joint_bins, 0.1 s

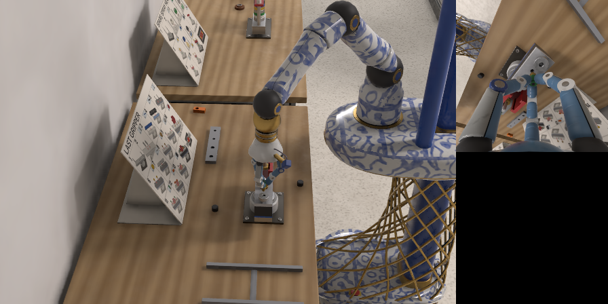R joints -44 38 6 82 -5 60 43, 421 395 1019, 1 0 -100, 99 14 1, 7, tips 0 -10 146, 11 7 146, -10 6 146. Torso joints 594. Base. Camera 408 1770 2142, 7 -80 -60, -100 -7 -2

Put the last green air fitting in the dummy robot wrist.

126 128 127 129 126 127 130 19 128 128 128 128 128 128 128 128 128 128 128 128 128
